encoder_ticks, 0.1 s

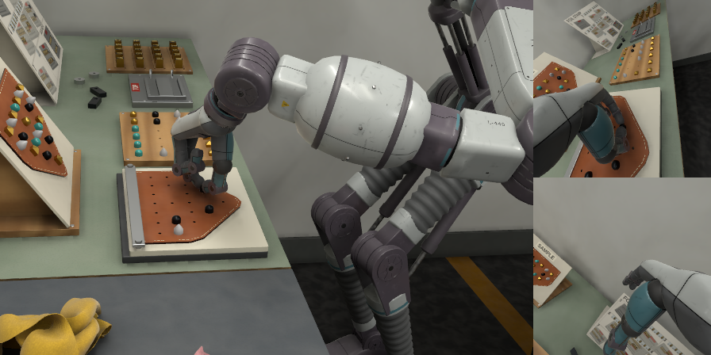R joints 109 36 -39 104 54 -111 43, 773 -186 1200, 0 0 -100, 100 0 0, 119, tips 21 -14 152, 30 130 154, 6 130 155. L joints 59 59 -27 110 85 -74 -37, 640 309 809, -1 5 -100, -39 92 5, 0, tips 24 -43 134, 28 -70 136, 9 -56 79. Torso joints 375. Camera 1036 1355 1357, -40 -82 -42, -91 41 8
3286,2458,1599,3232,2663,787,2541,119,21,-14,152,30,130,154,6,130,155,2715,2721,1738,3299,3012,1209,1632,0,24,-43,134,28,-70,136,9,-56,79,375

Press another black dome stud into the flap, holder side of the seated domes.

3286,2458,1599,3232,2663,787,2541,119,21,-14,152,30,130,154,6,130,155,2713,2722,1739,3299,3012,1210,1632,0,26,-51,130,29,-62,132,9,-56,79,375
